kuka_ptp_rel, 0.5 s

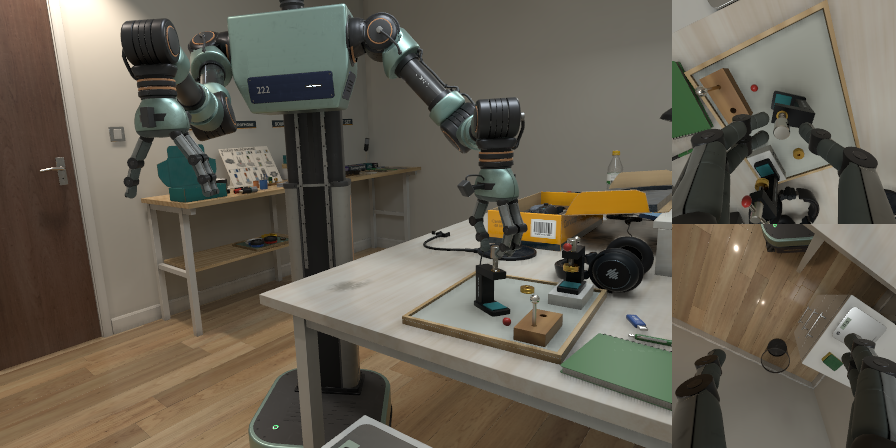R joints 48 -18 65 -13 -114 -82, 615 -85 1037, 0 0 -100, 0 100 0, 126, tips 0 -75 146, 12 74 147, -12 74 147. L joints 8 40 89 40 -97 33, 453 467 889, 0 0 -100, -82 -57 0, 32, tips 0 25 146, 12 -24 146, -12 -24 146. Torso joints 801. Base. Camera 1317 338 1108, -96 -19 -19, -18 98 -6

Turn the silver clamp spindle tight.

L: PTP_REL {A1 0.37, A2 -0.13, A3 -0.37, A4 0.04, A5 -0.02, A6 58.39}
L: GRIP(32.1)
